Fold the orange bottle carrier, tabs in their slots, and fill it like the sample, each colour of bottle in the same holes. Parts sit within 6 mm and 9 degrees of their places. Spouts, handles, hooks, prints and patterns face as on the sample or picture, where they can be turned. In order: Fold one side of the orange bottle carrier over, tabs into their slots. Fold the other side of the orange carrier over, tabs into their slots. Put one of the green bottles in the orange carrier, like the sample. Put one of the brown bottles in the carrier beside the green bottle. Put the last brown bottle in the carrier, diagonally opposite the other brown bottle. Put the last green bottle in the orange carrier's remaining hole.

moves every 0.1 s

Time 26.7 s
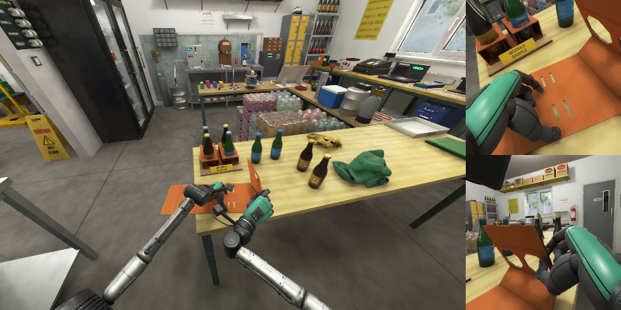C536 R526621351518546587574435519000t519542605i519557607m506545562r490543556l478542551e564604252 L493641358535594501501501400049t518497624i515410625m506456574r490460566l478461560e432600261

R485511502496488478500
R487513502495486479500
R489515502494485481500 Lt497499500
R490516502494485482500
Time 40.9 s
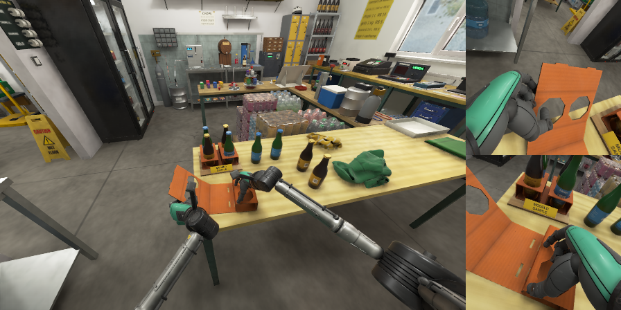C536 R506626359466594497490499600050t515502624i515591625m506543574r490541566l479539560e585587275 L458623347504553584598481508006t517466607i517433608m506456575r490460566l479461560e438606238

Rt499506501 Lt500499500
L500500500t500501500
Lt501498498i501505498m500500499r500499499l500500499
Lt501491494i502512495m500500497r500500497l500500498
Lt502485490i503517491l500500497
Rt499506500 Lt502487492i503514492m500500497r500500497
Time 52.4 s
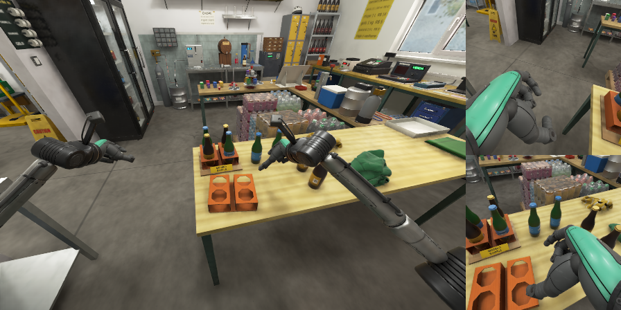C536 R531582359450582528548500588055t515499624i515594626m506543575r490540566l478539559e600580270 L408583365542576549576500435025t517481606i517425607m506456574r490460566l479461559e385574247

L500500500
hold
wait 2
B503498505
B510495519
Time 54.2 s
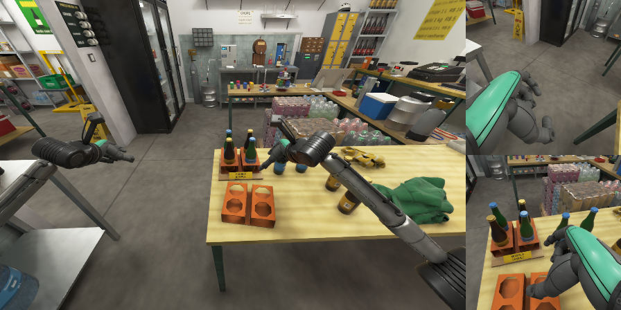C537 R530583359450582528548500588055t515499624i515594626m506543575r490540566l478539560e599580269 L408583365542577549576500435025t517481606i517425607m506456574r490460566l479461559e385574247

hold
hold
hold
Ri500501500
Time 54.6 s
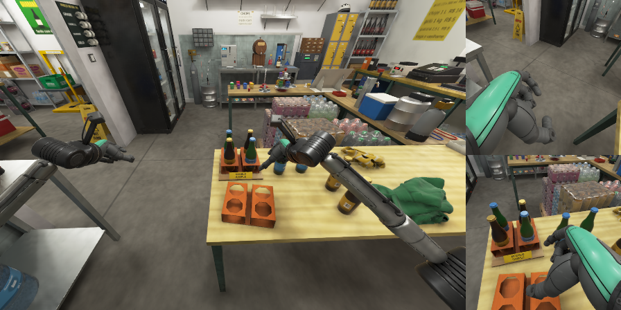C536 R531582359450582528548500588055t515499624i515594626m506543575r490540566l478539560e600580270 L408583365542577549576500435025t517481606i517425607m506456574r490460566l479461559e386574247

Rt500498500i502504500m499501509
Rt500494500i505507500m499510530
Rt500491499i506509499m499538546
Rt500492499i506507499m501553539
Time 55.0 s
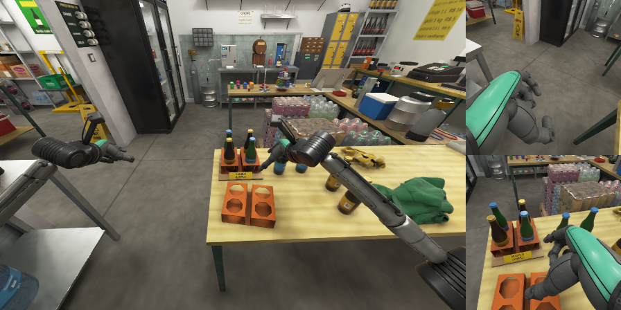C536 R531582359450582528548500588071t515493624i520603625m505555608r490540566l478539560e600580270 L408583365542577549576500435025t517481606i517425607m506456574r490460566l479461559e385574247

Rm501548518
Rm501528502
Rm500513499
hold
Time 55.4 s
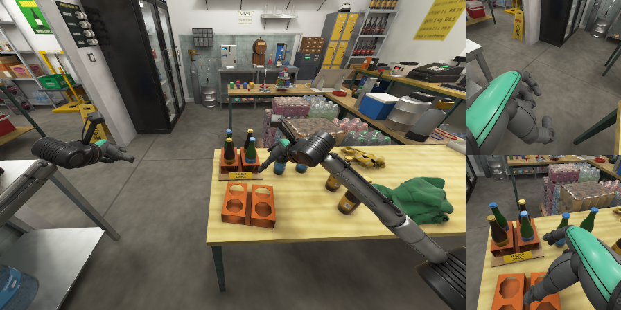C536 R531582359450582528548500588096t515488623i523604625m506603626r490540566l478539560e600580270 L408583365542577549576500435025t517481606i517425607m506456574r490460566l479461559e385574247

R505498503t500504501i501495501m500494500
R517496510501499501500t500510502i501489501m500488500
R528494518501499502500t500513501i500490500m500489500
R537494523501499502500t500512500i500494499m500489500
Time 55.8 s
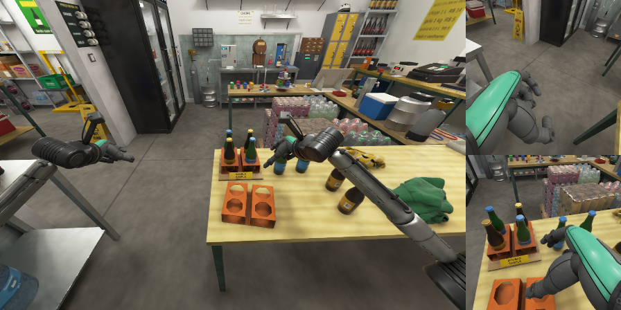C536 R537581363449581528547500588081t515498625i524593626m506595626r490540566l478539560e602578269 L408583365542577549576500435025t517481606i517425607m506456574r490460566l479461559e386574247

R542494526501499503500t500509500i500493499m500488500
R544496527501498503500t500503500i500501500m500499500
R544498527502499503500t500509500i500495500m500496499r500500499l501500499
R544500528502499503500t500500499i500499500m500498500r500500501l501500500
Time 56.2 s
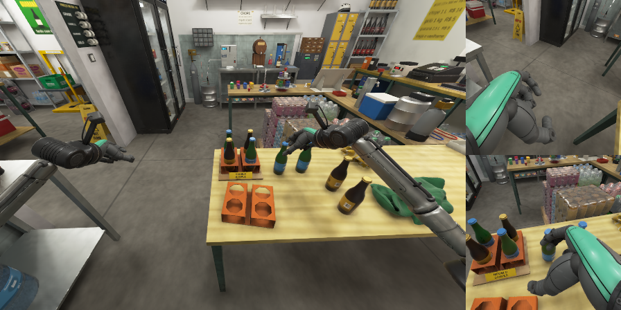C536 R555579374445578528545500589067t515507625i524590626m506588625r490540566l479539559e607574267 L408583365542577549576500435025t517481606i517425607m506456574r490460566l479461559e385574247

R545502528502499503500t500503500i500497500m500495500r500500501
R544503528502499502500t500501500i500497500
R544504527502499502500
R543505527501499503500i500497500
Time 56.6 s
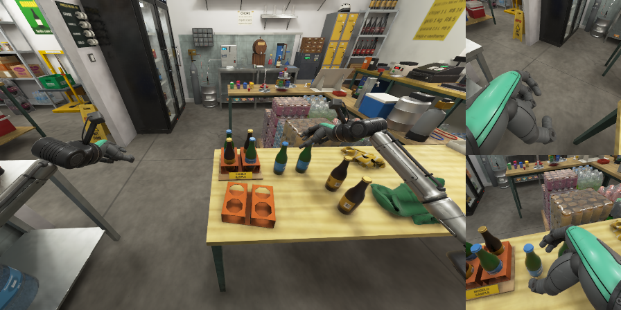C536 R575581386441576528543500590059t515510625i524585626m506583625r490540567l479539559e607571270 L408583365542577549576500435025t517481606i517425607m506456574r490460566l479461559e385574247

R543507527501499503500t501510499i500497500m500495499r500500498l500500499
R542509527502499502500t500501500i500500499m501500500r500500499l500499500
R539510525502499502500t500498500i500500499m500502500
R535510522501499502500r500500501l500500501
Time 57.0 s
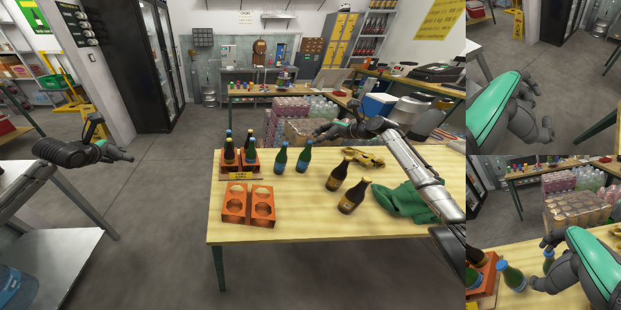C536 R593584398437572528541500591055t515513624i524583625m506582625r490540565l479539559e603567279 L408583365542577549576500435025t517481606i517425607m506456574r490460566l479461559e385574247

R529509519501499502500m500501500
R524507515
R516505510500500500500
R507503505
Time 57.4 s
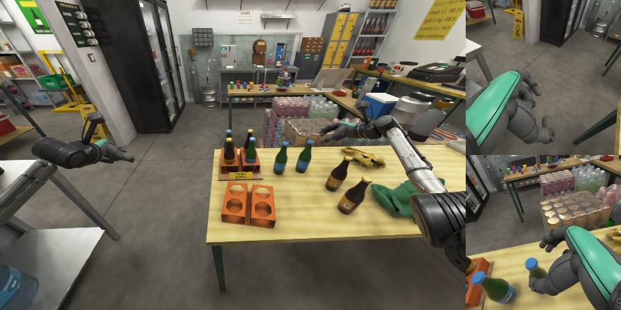C536 R603587404435571528540500592058t515511624i524583625m506583625r490540566l479539560e597559289 L408583365542577549576500435025t517481606i517425607m506456574r490460566l479461559e385574247

hold
hold
hold
hold
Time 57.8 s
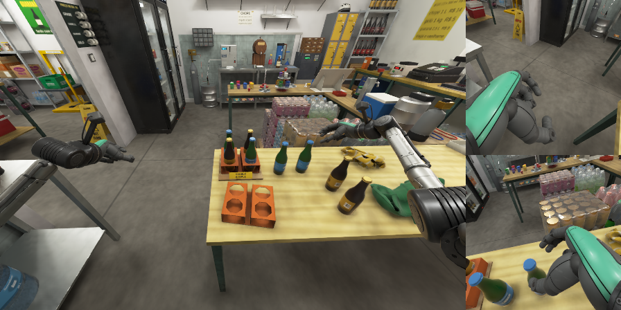C536 R604587405435571528540500592058t515511624i524583625m506583625r490540566l479539560e596558289 L408583365542577549576500435025t517481606i517425607m506456574r490460566l479461559e385574247

R494512504t500503500i500497501m500498500
R488525508t500505500i500494501m500495500
R485529509t500505500m500495500
R485525508t500504500i500495500m500495500
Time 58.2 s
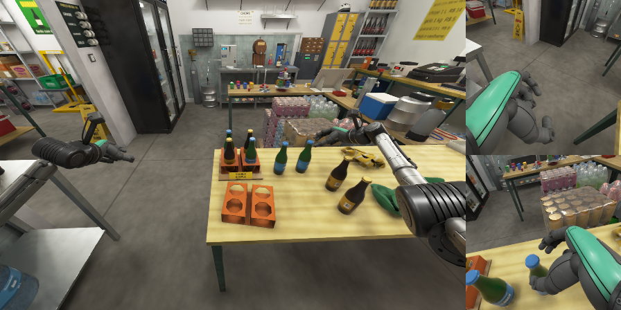C536 R600596407435571528540500592049t515515624i524578626m506579625r490540566l479539560e592558292 L408583365542577549576500435025t517481606i517425607m506456574r490460566l479461559e385574247

R488520506t500504500i500494500m500495500
R491514504t500504500i500494500m500495500
R496506502t500504500i500494500m500495500
R499502500t500504500i500494500m500495500
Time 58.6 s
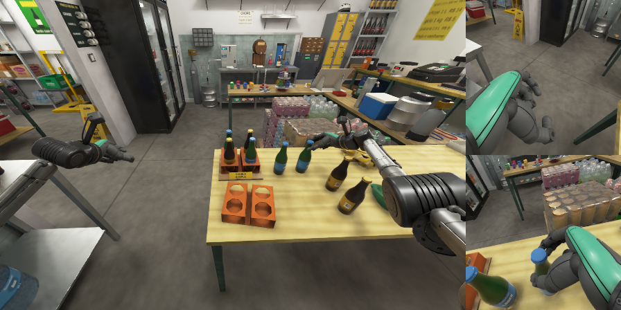C536 R596602409435571528540500592038t515519624i524571626m506573625r490540566l479539560e587556296 L408583365542577549576500435025t517481606i517425607m506456574r490460566l479461559e385574247

Rt500504500i500493500m500495500
Rt500504500i500493500m500500499
Rt500504500i500500499m500502500
Rt500505500m500502500
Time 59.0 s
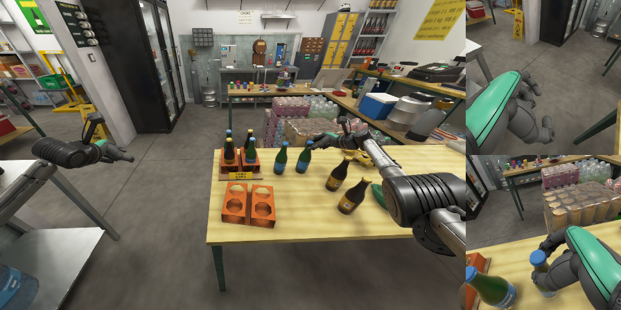C536 R596602409435571528540500592030t515523625i524566626m506571625r490540566l479539560e587556296 L408583365542577549576500435025t517481606i517425607m506456574r490460566l479461559e385574247

Rt499500500i500499500
Rt501513496i499490498m500494498r500500498l500500498
Rt502526491i498483496m499487496r500500497
Rt504534486i497480493m499484494r500500497l501500497
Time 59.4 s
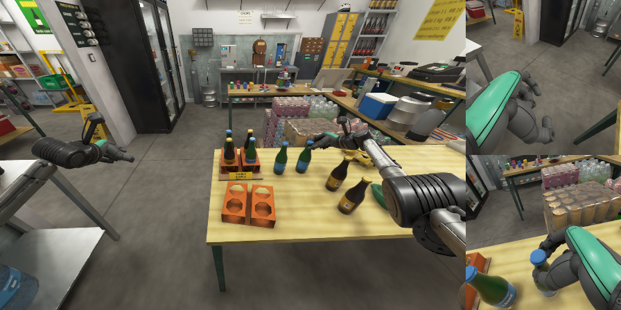C536 R596602409435571528540500592024t515527624i524565626m506568624r490540565l478539558e587556296 L408583365542577549576500435025t517481606i517425607m506456574r490460566l479461559e385574247

Ri497480493r500500497
Rt504534486i497479492m500486495r500500497l501501497
Rr500500497
Rr500500497l500500498
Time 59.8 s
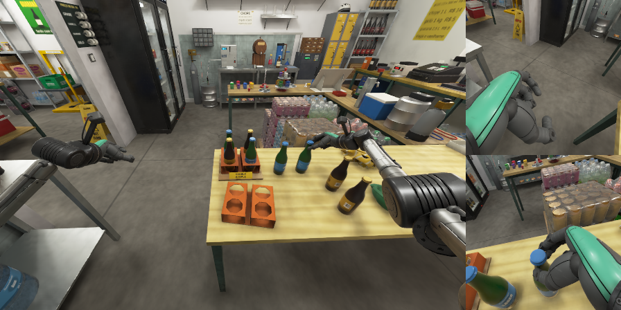C536 R596602409435571528540500592023t515528624i524564626m506567624r490540561l479540555e587556296 L408583365542577549576500435025t517481606i517425607m506456574r490460566l479461559e385574247

R500498500t504530489i497481494m500488496r500500497l500500498
R501490500501501500500t503523492i497484495m500491497l500500498
R501478500501503500500r500501498l500501498
R500464498500506500500t505527491i497482494m499489496l500501498
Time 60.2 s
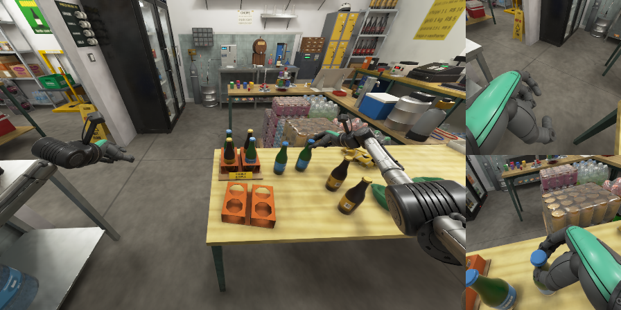C537 R596599409436571530542500591023t513528624i524564626m507568625r490540558l479540553e590560292 L408583365542577549576500435025t517481606i517425607m506456574r490460566l479461559e385574247

R497457494500509500500t506532487i497480492m499486494e524512478
R490462485501510500500t507534486i497479492m499485494r499501499l500501499e528514471
R481470476501510501500
R475479469500511501500t508534486r500501499
